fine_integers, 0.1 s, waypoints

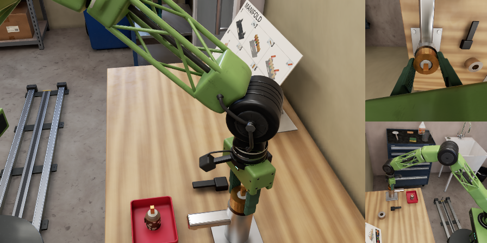R 959 -139 1004, 1 0 -100, -54 84 -1, 49. Camera 908 -646 1616, -11 77 -63, 99 15 0
95886,-13911,100444,-8770,30103,-61,4903

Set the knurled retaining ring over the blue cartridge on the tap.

95892,-13868,100093,1631,31421,178,3961
